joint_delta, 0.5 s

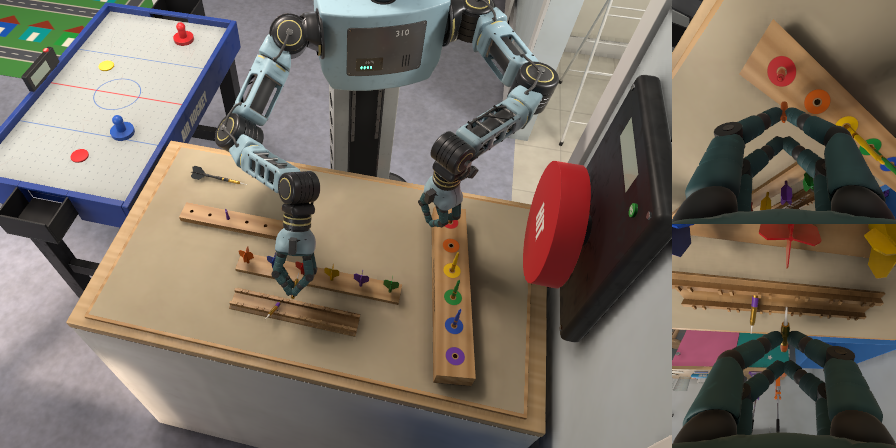R joints 46 37 -34 91 -153 83 132, 646 -305 109, 59 -17 -79, 27 96 0, 3, tips 19 -8 131, 19 11 132, -19 6 130, -19 -6 130. L joints 88 18 -85 77 86 -94 -97, 523 49 121, 0 1 -100, 91 40 0, 0, tips 19 8 130, 19 -8 131, -19 -6 130, -19 4 130. Torso joints 644. Base. Camera 1230 -305 1142, -58 9 -81, 16 99 0

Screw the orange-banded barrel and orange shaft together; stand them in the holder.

R459501490497479457518497t500508497i500487495m500492497r500508497 L500500500500500500500499t500488494i500524486m500519488r500480488 B500500500
